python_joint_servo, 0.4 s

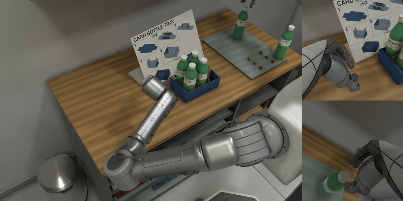R joints 78 63 -83 45 100 -46 5, 811 -609 256, 0 0 -100, 99 -12 0, 47, tips 13 19 134, 25 82 135, 7 82 136, -11 43 72. L joints 35 53 -50 123 34 -60 78, 609 145 141, -1 -42 -91, -100 3 0, 6, tips 17 -35 122, 18 -66 123, 7 -47 80, -11 -43 71. Torso joints 817. Base. Camera -117 688 1115, 54 -37 -75, -56 -83 1
right.servo_j([1.357, 1.102, -1.448, 0.778, 1.738, -0.810, 0.083])
right.gripper.move(0.047)
right.move_thumb(0.013, 0.019, 0.134)
right.move_index(0.025, 0.082, 0.135)
right.move_middle(0.007, 0.082, 0.136)
right.move_ring(-0.011, 0.043, 0.072)
left.servo_j([0.604, 0.932, -0.866, 2.139, 0.591, -1.041, 1.364])
left.gripper.move(0.006)
left.move_thumb(0.017, -0.035, 0.122)
left.move_index(0.018, -0.066, 0.123)
left.move_middle(0.007, -0.047, 0.080)
left.move_ring(-0.011, -0.043, 0.071)
torso.move(0.817)
base.move(0.000, 0.000, 0.000)

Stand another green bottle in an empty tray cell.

right.servo_j([1.358, 1.107, -1.455, 0.797, 1.727, -0.803, 0.102])
right.move_thumb(0.014, 0.019, 0.134)
right.move_index(0.025, 0.083, 0.135)
right.move_ring(-0.011, 0.043, 0.071)
left.move_index(0.018, -0.067, 0.123)
